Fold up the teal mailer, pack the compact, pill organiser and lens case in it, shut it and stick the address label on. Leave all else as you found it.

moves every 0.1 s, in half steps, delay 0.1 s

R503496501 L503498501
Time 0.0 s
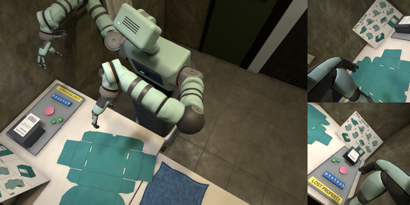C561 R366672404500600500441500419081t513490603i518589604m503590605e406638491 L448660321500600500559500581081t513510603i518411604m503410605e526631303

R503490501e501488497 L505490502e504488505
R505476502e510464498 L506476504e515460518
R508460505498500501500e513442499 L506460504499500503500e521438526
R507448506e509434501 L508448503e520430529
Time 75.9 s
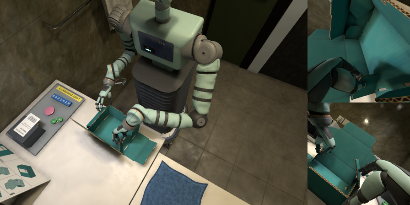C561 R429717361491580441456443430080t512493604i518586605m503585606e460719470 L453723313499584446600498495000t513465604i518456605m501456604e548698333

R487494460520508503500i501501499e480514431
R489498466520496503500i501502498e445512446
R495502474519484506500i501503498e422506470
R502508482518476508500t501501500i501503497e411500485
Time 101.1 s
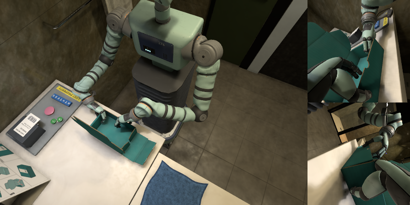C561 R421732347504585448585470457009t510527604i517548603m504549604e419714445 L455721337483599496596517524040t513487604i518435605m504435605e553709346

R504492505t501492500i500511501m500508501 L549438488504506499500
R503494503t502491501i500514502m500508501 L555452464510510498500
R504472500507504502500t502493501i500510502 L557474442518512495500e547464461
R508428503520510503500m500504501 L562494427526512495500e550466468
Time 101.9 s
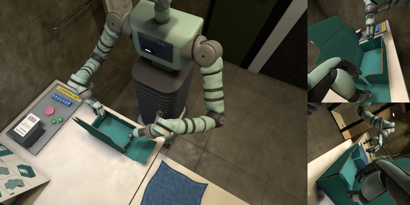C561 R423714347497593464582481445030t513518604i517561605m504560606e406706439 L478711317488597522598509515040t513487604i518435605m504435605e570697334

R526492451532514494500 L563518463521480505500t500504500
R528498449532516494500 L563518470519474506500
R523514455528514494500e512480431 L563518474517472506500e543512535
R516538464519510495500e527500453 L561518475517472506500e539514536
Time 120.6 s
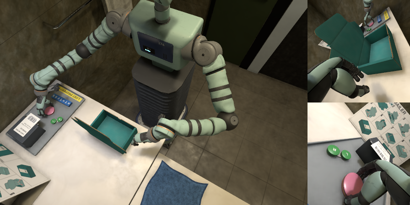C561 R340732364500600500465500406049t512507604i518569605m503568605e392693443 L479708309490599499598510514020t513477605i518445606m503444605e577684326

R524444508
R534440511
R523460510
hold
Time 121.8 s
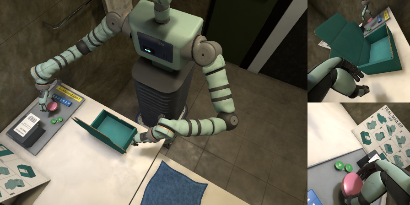C561 R353719364500600501473501404048t512507604i518569605m503567605e391691449 L479708309490599499598510514020t513477605i518445606m503444605e577684326

R610482486502466499500e508510499
R608480487502466499500e508510493
R608480485502468499500
R609480484504466499500
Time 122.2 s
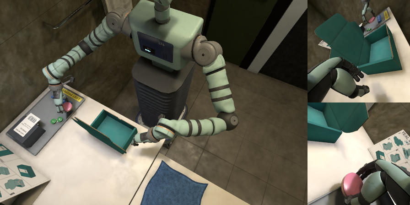C561 R377715361499600502497502400048t512507604i518569605m503567605e393693451 L479708308490599499598510514020t513477605i518445606m503444605e577684326

R609480484504466499500
R609480482502466499500e504504464
R607484477501468497500e508508452
R605488467501468497500e510506441
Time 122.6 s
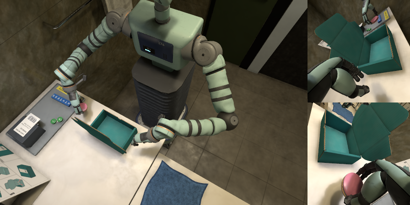C561 R400712357497600504523504403048t512507604i518569605m503567605e393693445 L479708308490599499598510514020t513477605i518445606m503444605e577684326

R601494457502468499500e515504428
R596496449502468499500e523504419
R589504447502470499500e530506420
R580514452502474499500e536510431
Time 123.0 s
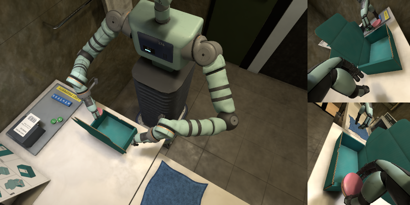C561 R422711348497600505545506411048t512507604i518569605m503567605e396694430 L479708308490599499598510514020t513477605i518445606m503444605e577684326

R559540465500482500500
R529574480
R510584492499498498500
R501568497
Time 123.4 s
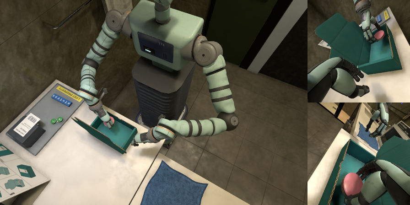C561 R435721340496600506557507418048t512507604i518569605m503567605e405699421 L480708308490599499598510514020t513477605i518445606m503444605e577684326

R498542501t501510500i500493500m500497500
R499518503t499500500i500499500m500499500
Rt500499500i500501500m500501500
Rt500499500i500502500m500502500
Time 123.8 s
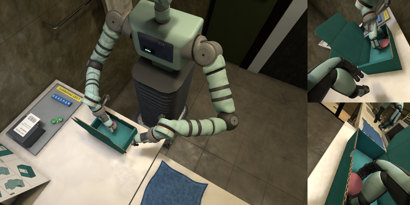C561 R435732339497600506558507419050t512506604i518569605m503568605e408703423 L480708308490599499598510514020t513477605i518445606m503444605e577684326

Rt500499500i500502500m500503500
Rt500498500i500503500m500503500
Rt500496500i500506500m500507500
hold
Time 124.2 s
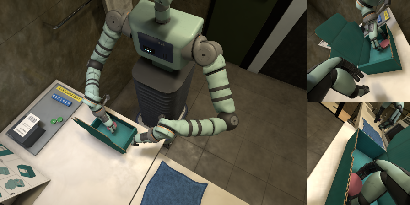C561 R435732339497600506557507418055t512504604i518572605m503571605e408703424 L480708308490599499598510514020t513477605i518445606m503444605e577684326

Rt501498500m501505500
hold
hold
hold
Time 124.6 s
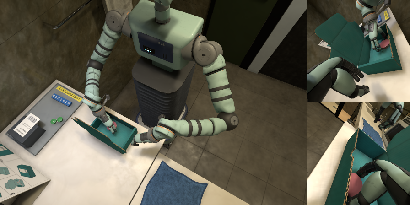C561 R435732339497600506557507418063t513501604i518577605m504577605e408703424 L480708308490599499598510514020t513477605i518445606m503444605e577684326

hold
hold
R499496503
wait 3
R497452499e490486485
R493406498e473466474
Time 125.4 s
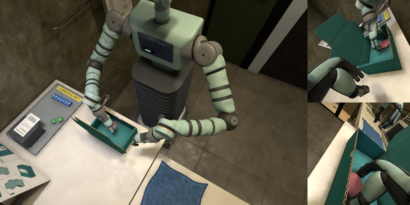C561 R435732339497600506557507418063t513501604i518577605m504577605e408703424 L480708308490599499598510514020t513477605i518445606m503444605e577684326

R486402503500504500500e465458477
R478420510500512500500t500504500i499498500m500497500
R460452524498522501500t500506500i499495500m500495500
R441478537498530501500m500495500
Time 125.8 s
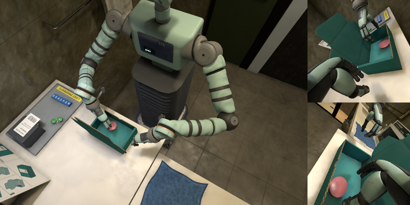C561 R432713339497600506554507416062t513502604i518577605m504577605e401695420 L480708308490599499598510514020t513477605i518445606m503444605e577684326

R433492543497534499500t500505500i500496500m500495500
R433496543497536499500t500504500i500496500m500496500e486506559
R435496542498538501500t500505500m500498500e490506557
R435496542498538501500t500502500i500499500m500498500e489500556
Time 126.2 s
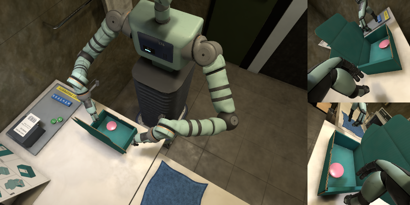C561 R418710348498600504531504405050t513508604i517571605m504571605e396695432 L480708308490599499598510514020t513477605i518445606m503444605e577684326

R433496543498536501500t500505500i500497500m500498500e489498556
R429498544498536501500t499500500i500499500m500499500e493496554
R425500544498536501500e496496553
R420502543498536501500t500498500e498496550
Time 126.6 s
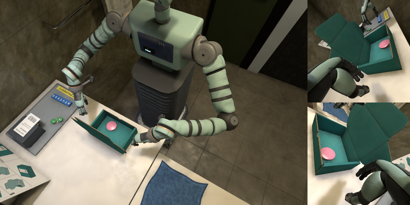C561 R403710357499600503503503400044t513512604i517568605m504569605e394694446 L480708308490599499598510514020t513477605i518445606m503444605e577684326

R416504545498538501500e501496547
R416504543498538501500t500499500e501496542
R416504543498536501500e503498537
R416508545498534501500e504500533
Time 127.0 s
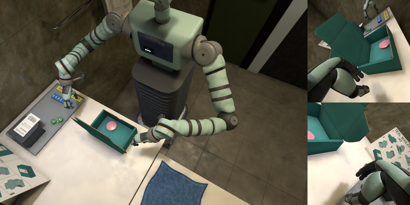C561 R384711366500600501474501403046t513510604i517568605m504569605e394693457 L479708308490599499598510514020t513477605i518445606m503444605e577684326

R417516546498526501500e507500529
R417524546500518500500e508502527
R420534548501510502500
R425540545
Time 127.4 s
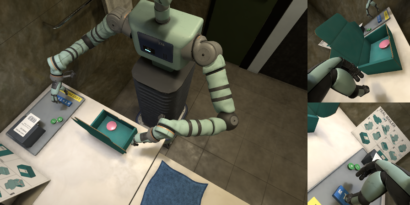C561 R365715376501600500455500411046t513510604i517568605m504569605e395693464 L479708308490599499598510514020t513477605i518445606m503444605e577684326

R455524528
R486506509
hold
hold
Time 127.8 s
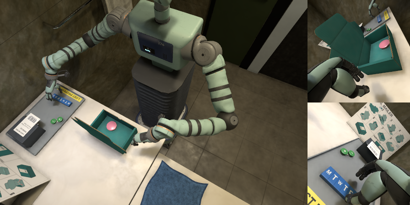C561 R354721383500600500454500411046t513510604i517568605m504569605e396693467 L479708309490599499598510514020t513477605i518445606m503444605e577684326

hold
hold
R504496499
hold
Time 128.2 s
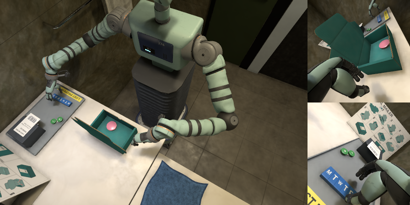C561 R354721382500600500454500411046t513510604i517568605m504569605e396693467 L479708308490599499598510514020t513477605i518445606m503444605e577684326

hold
hold
R502522499500496500500
R500546500500494500500
R498548501500496500500
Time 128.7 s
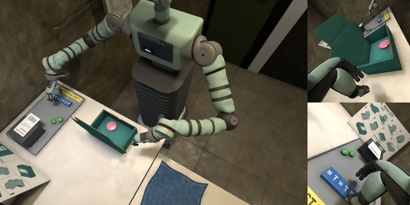C561 R354723382500600500455500411046t513510604i517568605m504569605e397694467 L479708308490599499598510514020t513477605i518445606m503444605e577684326

R500538500
R503520501
hold
hold
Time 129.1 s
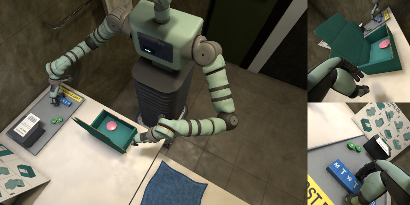C561 R354732382500600500456500410046t513510604i517568605m504569605e399697466 L479708308490599499598510514020t513477605i518445606m503444605e577684326

Rt500503500i500497500m500497500
Rt500505500i500495500m500495500
Rt500505500m500495500
Rt500505500i500495500m500495500
Rt500504500i500495500m500495500
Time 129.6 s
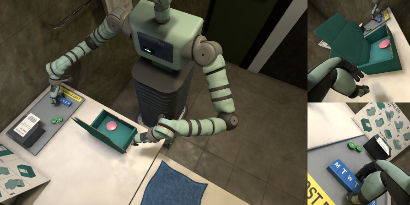C561 R354732382500600500456500410038t513514604i517564605m504564605e399697466 L479708308490599499598510514020t513477605i518445606m503444605e577684326

Rt500504500i500494500m500495500
Rt500504500i500494500m500495500
Rt500499500i500499500m500495500
Rt500503499i500497499m500499499
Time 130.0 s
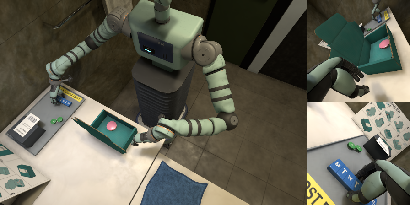C561 R354732382500600500456500410030t513517605i517559606m504559605e399697466 L479708308490599499598510514020t513477605i518445606m503444605e577684326

Rt501512498i500493498m500498499
Rt501520495i500489497m500496498
Rt501520495i500488497m500495498
R503494501t501520495i500487497m500494498
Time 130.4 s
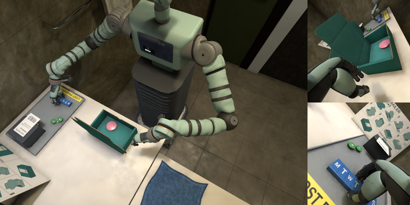C561 R354732382500600500456500410027t513518604i518558605m504558605e399697466 L479708308490599499598510514020t513477605i518445606m503444605e577684326

R504478500t502519495m500493498
R507460497i499487496e492492497
R516444492
R520440490
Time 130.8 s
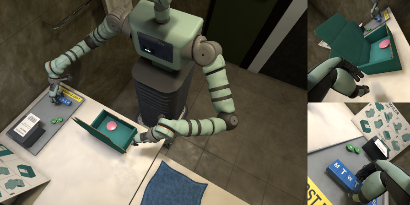C561 R354728381500600500456500410027t512518604i518557606m504558605e398696466 L479708308490599499598510514020t513477605i518445606m503444605e577684326

R515460494
R506484498
hold
hold
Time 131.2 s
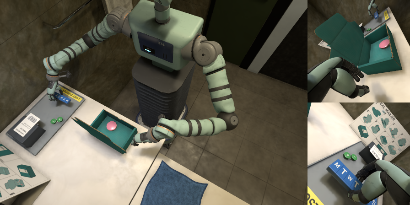C561 R357720380500600500456500410027t513518604i517557605m504558605e396693466 L479708308490599499598510514020t513477605i518445606m503444605e577684326

R543488477496500501500
R584480455493502503500e516524479
R598478448491502505500e518530469
R597478446491502505500e518528463
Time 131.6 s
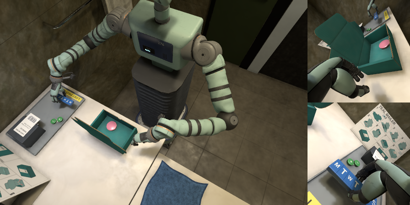C561 R366718375499600497456497410027t513518604i517557605m504558605e397696464 L479708309490599499598510514020t513477605i518445606m503444605e577684326

R595478447493504503500e519528454
R595478447493502503500
R595478447491502504500
R595480447491502504500
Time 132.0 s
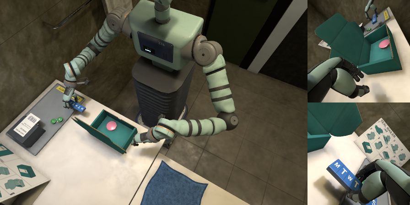C561 R387714362495600492454490412027t513518604i517557605m504558605e402702454 L479708308490599499598510514020t513477605i518445606m503444605e577684326

R593482446493502503500
R591486442493502503500
R587492437494502502500
R586496433494502502500
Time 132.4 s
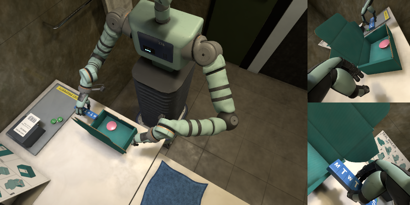C561 R407711350492599486453484413027t513518604i517557605m504558605e410708439 L480708308490599499598510514020t513477605i518445606m503444605e577684326

R585498431494500502500
R583500432494500502500
R578504436494502502500e540496436
R570516441e530492448
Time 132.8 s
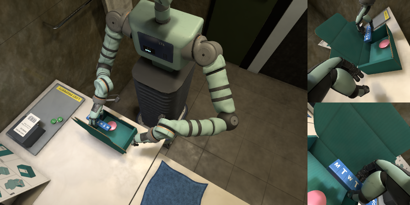C561 R426711334490598483452480415027t513518604i517557605m504558605e421710422 L480708308490599499598510514020t513477605i518445606m503444605e577684326

R543548462496500500500e512496481
R518578480e495502510
R504582494e489504517
R498566501t502515497i500491498m500496499e490502514
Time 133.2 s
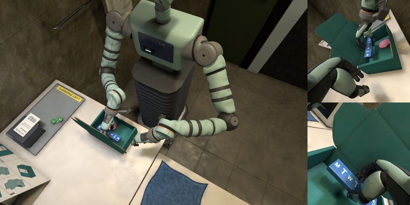C561 R437722324489597481451477416027t513518604i517557605m504558605e425710417 L480708308490599499598510514020t513477605i518445606m503444605e577684326

R497536503500500500500t501505499i500497499m500498499
R499510503t500499500i500501500m500501500
Ri500501500m500501500
Rt500499500i500502500m500502500
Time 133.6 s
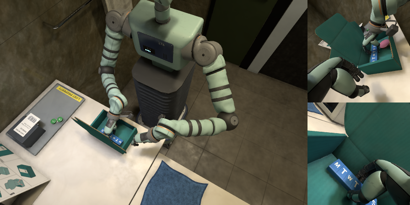C561 R437731324488597480451477416029t513517605i518558605m504558605e424710419 L480708308490599499598510514020t513477605i518445606m503444605e577684326

Rt500498500i500502500m500503500
Rt500497500i500502500m500503500
Rt500498500m500503500
Rt499500500
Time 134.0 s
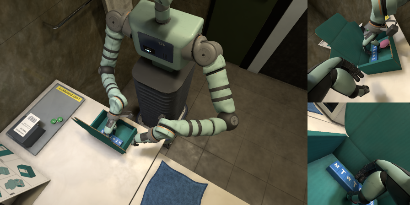C561 R437731324489597480451477416034t513514605i518561605m504561605e424710419 L480708308490599499598510514020t513477605i518445606m503444605e577684326

Rt500501500
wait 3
R499496503
R497496503
R497498503
hold
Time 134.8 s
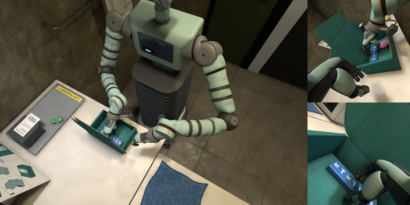C561 R437731324489597480451477416035t513515605i518561605m504563605e424710419 L480708308490599499598510514020t513477605i518445606m503444605e577684326

hold
R502452510
R503408520
R495404527502496499500i500502500e502496489
R479420536503490501500t500498500i500504500m500502500
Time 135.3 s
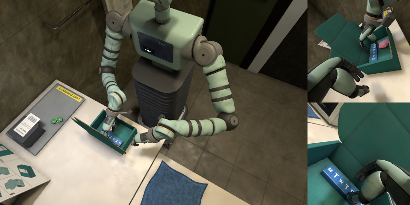C561 R437722326489597480451477416035t513515605i518561605m504563605e426711418 L480708308490599499598510514020t513477605i518445606m503444605e577684326

R453452550504482500500m500503500
R429480566508474499500m500502500
R418492572508470499500e417480579
R416496572508470499500e415468586
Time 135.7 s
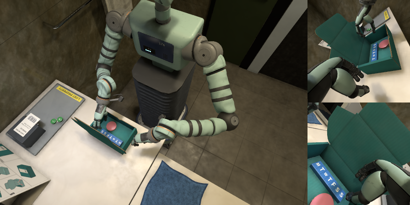C561 R428711336492598483463481409039t513513605i518565605m504565605e417709425 L480708308490599499598511514020t513477605i518445606m503444605e577684326

R416496572510470498500e425460589
R418496565511470500500e436454584
R419498550511470500500e448452565
R418500531510468498500e455454540
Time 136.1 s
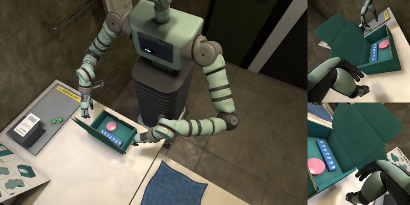C561 R409710351496599488486487402040t513513605i518565605m504565605e400701445 L479708308490599499598510514020t513477605i518445606m503444605e577684326

R417502506510466498500e464460505
R416504487510466498500
R417504478509466501500
R417508478509468501500
